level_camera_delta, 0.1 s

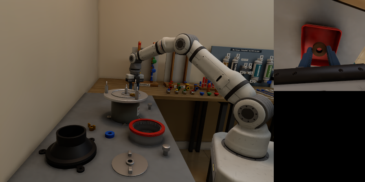R -1 303 1148, 0 100 0, 91 0 41, 36. Camera 1175, 2 25 97, 100 -6 0

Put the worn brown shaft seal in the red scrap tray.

R500518499500500500464
